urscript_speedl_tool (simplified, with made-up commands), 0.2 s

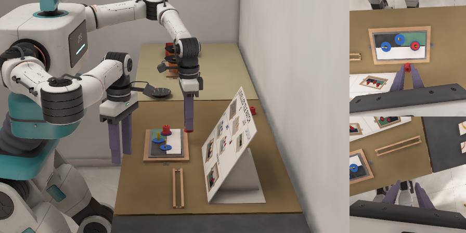R -153 711 1433, 0 100 0, -41 0 -91, 51. L 37 758 1739, 0 100 0, -11 0 99, 21. Base. Camera 822, 0 39 92, 100 1 0

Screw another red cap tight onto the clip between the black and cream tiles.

right: speedl(in_tool([0.000, 0.000, 0.000, 0.00, 0.00, 0.00]), a=5)
right: rq_move(154)
left: speedl(in_tool([0.114, -0.093, -0.030, -0.01, -0.03, -1.29]), a=5)
left: rq_move(233)
set_base([0.000, 0.000, 0.00])
